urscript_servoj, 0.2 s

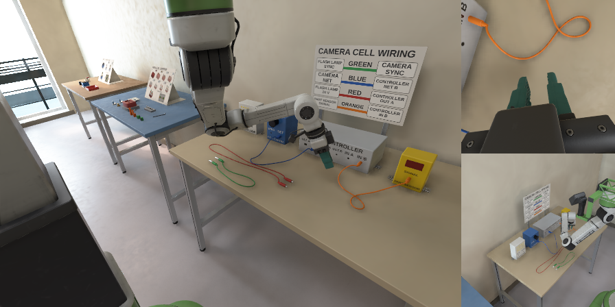R joints -60 46 95 117 -49 -80 4, 712 -150 107, 23 -35 -91, -84 -54 -1, 28. Torso joints 557. Base. Camera -10 -462 595, 55 66 -51, 73 -68 -8
servoj([-1.0414, 0.8065, 1.6574, 2.0406, -0.8607, -1.3979, 0.0712])
rq_move(180)
set_torso([0.557])
set_base([0.000, 0.000, 0.0000])

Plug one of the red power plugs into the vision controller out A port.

servoj([-1.1881, 0.8735, 1.7570, 2.0405, -1.0043, -1.3297, 0.3235])
set_base([0.000, 0.000, 0.0002])
